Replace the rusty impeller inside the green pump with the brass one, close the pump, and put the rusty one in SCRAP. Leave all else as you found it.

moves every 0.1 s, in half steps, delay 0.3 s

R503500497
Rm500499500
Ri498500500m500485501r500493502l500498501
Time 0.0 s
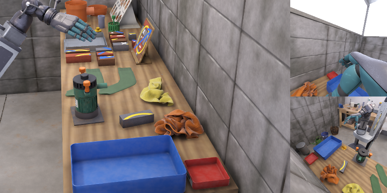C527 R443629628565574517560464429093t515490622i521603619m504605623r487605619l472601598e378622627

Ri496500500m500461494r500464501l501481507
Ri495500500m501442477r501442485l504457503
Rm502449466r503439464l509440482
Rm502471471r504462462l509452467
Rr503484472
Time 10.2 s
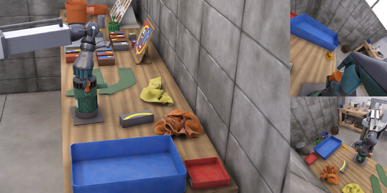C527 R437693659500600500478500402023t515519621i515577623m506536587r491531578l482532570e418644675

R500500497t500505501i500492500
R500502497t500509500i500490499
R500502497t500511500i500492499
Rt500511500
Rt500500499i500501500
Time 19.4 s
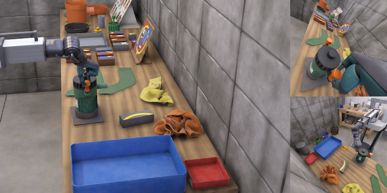C527 R437693660501600499534501594007t515528622i515567623m507532571r492529564l483531556e406644627

hold
hold
Rt501512497i501485497r500500499
Rt500504499i500496499l500500501
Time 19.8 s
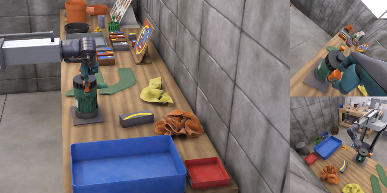C527 R437693660501600500487500599007t515528622i516567623m507532570r492529564l483531556e419644627

Rt500499500i501500500r499500500l499500500
R498500496500504500500i501500500r499500500l501500500
R500500497500524500500t500499500i500499500r500501500l501500500
R500500497500550503500t501499500i499500500r501500500l501500500
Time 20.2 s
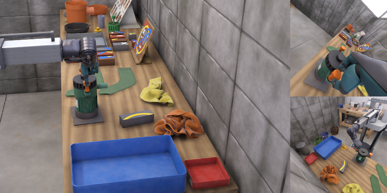C527 R437693660501600500487500599008t515527622i516568623m507532570r492529564l483531556e419644627

R500500497499578502500t501496500i500502500
R500500497500600500500t501495500i500505500m500500503r500500503l500499504
R500498497498610499500t500496500i499505499m500502510r499501506l500500505
R501498498498610499500i499503500m499503511l500501509
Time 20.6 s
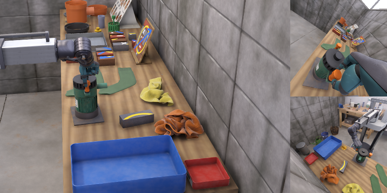C527 R436693659499600499513501599010t515526622i516570623m507532570r492529565l483531556e414644626

R500500500498610499500i499500500m499503509l500501506
R500500500498610499500m500501503r500501503l500500506
R501500498498610499500m500501503r500501503l500500505
R503500500497610497500m500501503r500501503
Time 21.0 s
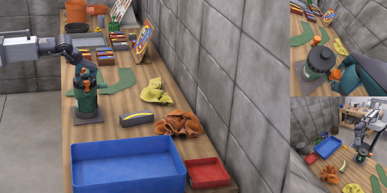C527 R436693659499600500580501560018t515522622i516575623m507534580r492530571l482531563e395644631

R503500500497610497500r500501503
R501500498496612499500m500501503l500501502
R503500497497612500500r500500502l500501502
R501498498497612500500
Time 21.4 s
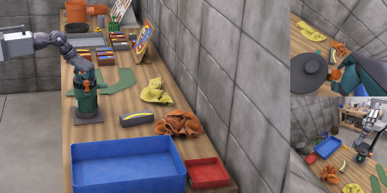C527 R436693659499600501599501484018t515521622i516574623m506536584r492531575l482531568e386644647

R501498498497610500500m500500501l500501502
R503500500496610502500
R503500500497612503500
R501500498499604504500
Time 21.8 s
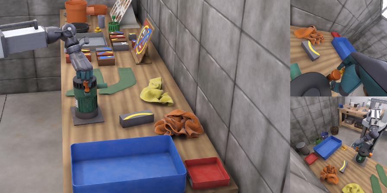C527 R436693659501600501556501417019t515521622i515574623m507536586r492531578l482532570e394644665

R501498498499566504500
hold
hold
hold
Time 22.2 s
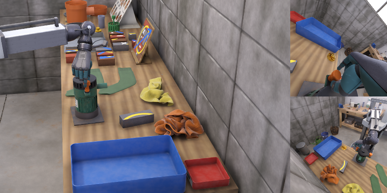C527 R436693659501600501483501401019t515521622i515574623m506536586r492531578l482532570e413644674

Rt500501500i500497500
Rt500505500i500494500
Rt500508500i500494500
R501500498500502500500t500504500i500493499
Rt500500499i500497500
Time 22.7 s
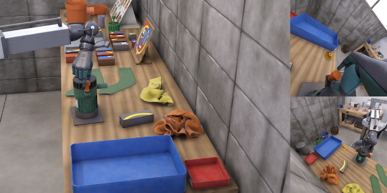C527 R436693659500600500479500402018t515521622i516573623m506536586r492531578l482532570e417643675

R500500497500496500500t501507498i501491499m500499499r500499498l501500499
R500500497500474500500t501515496i502484497m500498496r500499496l502499496
R501500498500448500500t502519494i503480495m500498496
R501500498500422500500t501519494m500498496r500499496l502499496
